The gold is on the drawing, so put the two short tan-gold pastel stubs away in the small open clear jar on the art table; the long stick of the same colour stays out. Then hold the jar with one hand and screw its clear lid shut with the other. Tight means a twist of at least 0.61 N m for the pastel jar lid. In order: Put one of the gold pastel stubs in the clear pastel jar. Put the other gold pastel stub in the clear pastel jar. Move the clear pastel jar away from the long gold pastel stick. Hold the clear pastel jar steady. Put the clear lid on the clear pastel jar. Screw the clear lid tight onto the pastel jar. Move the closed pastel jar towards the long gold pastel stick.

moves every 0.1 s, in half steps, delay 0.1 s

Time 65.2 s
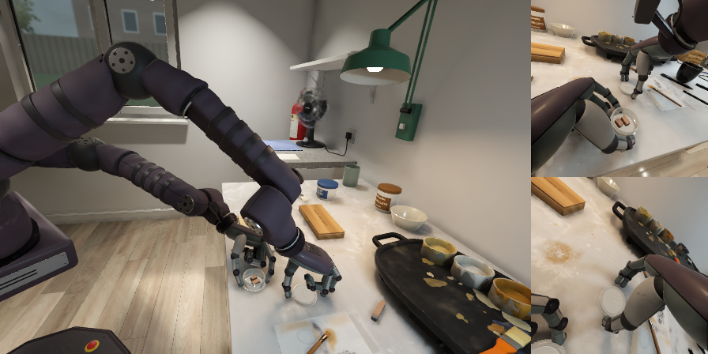C522 R529615357500600500598500518066t515501640i523583641m506583641r491532570l478532563e439500369 L499615365517564425403500478031t516491640i515429640m507462566r491464558l477464552e375556417

R496500499
R496502499
R498504498t500507500i500495500m500495500
hold
Rm500495500
Rt500503500i500495500m500495500
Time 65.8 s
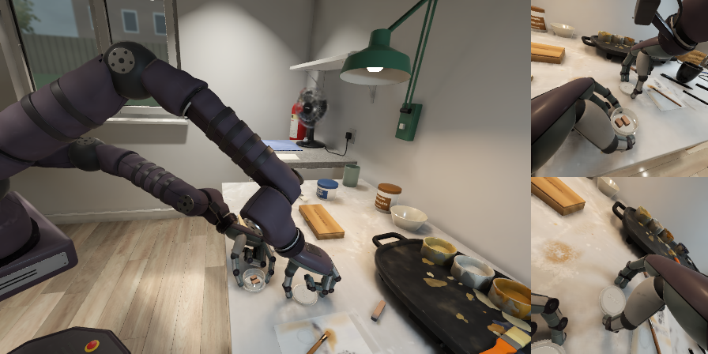C522 R529615356500600500598500518060t515505640i523580641m506579641r491532570l478532563e439500369 L499615365517564425403500478031t516491640i515429640m507462566r491464558l477464552e375556417

Ri500495500m500495500
R496502501i500494500m500498500
Rt500498500i500494500m500500499
Ri500494500
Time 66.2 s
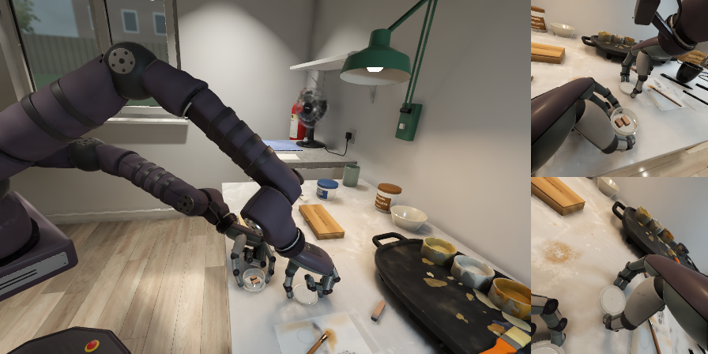C522 R529615356500600500598500518056t515505640i524576641m506576641r491532570l478532563e439500369 L499615365517564425403500478031t516491640i515429640m507462566r491464558l477464552e375556417

Rt500504499i500498499m500497499r500500499l500500499
Rt500507500r500501497l500500497
Rm500497500r500500496
Rt500505500r500500496l500500497
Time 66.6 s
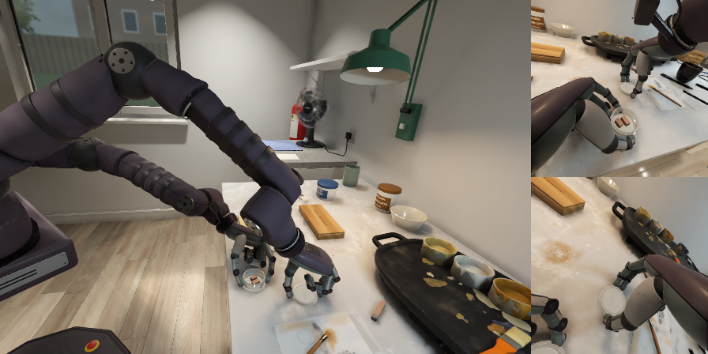C522 R529615357500600500598500518055t515505640i524575641m506575640r491532569l478532562e439500369 L499615365517564425403500478031t515491640i515429640m507462566r491464558l477464552e375556417

Rr500501497l500501497
hold
hold
R496498501
